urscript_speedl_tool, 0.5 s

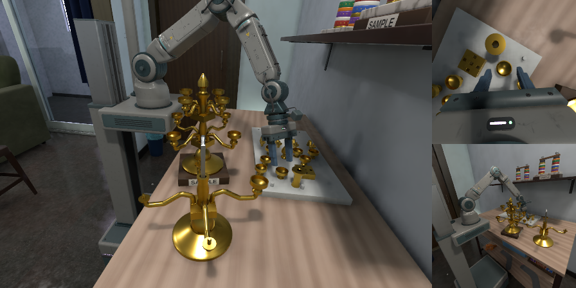R 231 352 594, 17 93 -33, -89 0 -46, 56. Base. Camera 439, 2 45 89, 100 -3 0

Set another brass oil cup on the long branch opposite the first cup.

speedl(in_tool([-0.007, -0.001, 0.042, -0.01, 0.00, 0.02]), a=5)
rq_move(126)
set_base([0.000, 0.000, 0.000])
